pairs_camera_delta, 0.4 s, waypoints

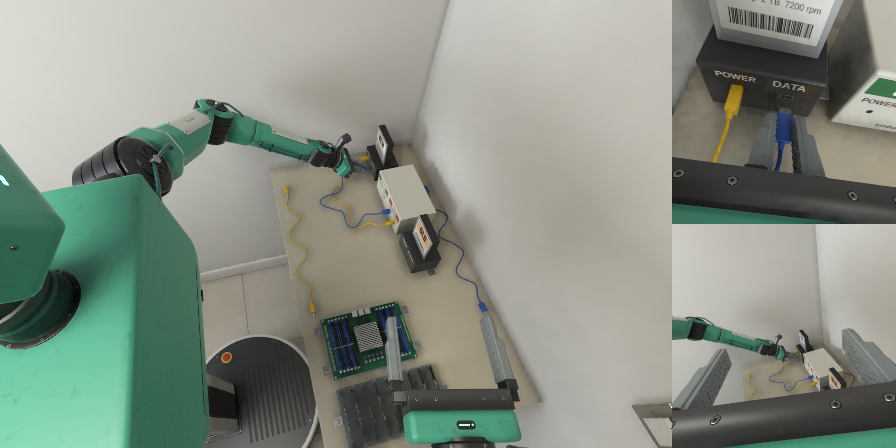R 131 131 418, -1 -81 58, 100 -1 0, 110. L 100 -212 1268, 78 14 61, 25 82 -51, 16. Base. Camera 1019, 0 -52 -85

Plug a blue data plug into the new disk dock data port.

R: position x=-1 y=+0 z=+0 rotation rx=+0.1 ry=+0.0 rz=+0.0 | L: position x=+2 y=+0 z=+0 grip=-9 | base forward=+0 left=+0 turn_left=+0.0
